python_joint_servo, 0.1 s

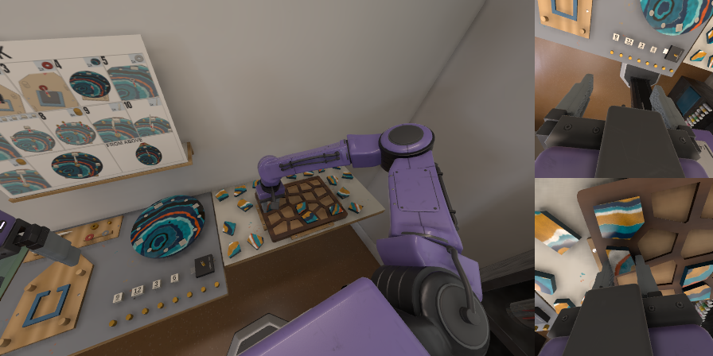R joints 111 47 51 106 -60 -76 80, 484 -219 37, -1 0 -100, -11 -99 0, 37. L joints 157 67 53 121 -14 -125 93, 373 276 312, 0 0 -100, 0 -100 0, 94. Torso joints 773. Base. Camera 123 -34 630, 62 -30 -72, -43 -90 0
right.servo_j([1.938, 0.814, 0.889, 1.853, -1.051, -1.323, 1.396])
right.gripper.move(0.037)
left.servo_j([2.731, 1.177, 0.917, 2.118, -0.239, -2.189, 1.623])
left.gripper.move(0.094)
torso.move(0.773)
base.move(0.000, 0.000, 0.000)

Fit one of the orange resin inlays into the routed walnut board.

right.servo_j([1.931, 0.811, 0.886, 1.850, -1.060, -1.312, 1.394])
right.gripper.move(0.028)
base.move(0.000, 0.000, 0.001)
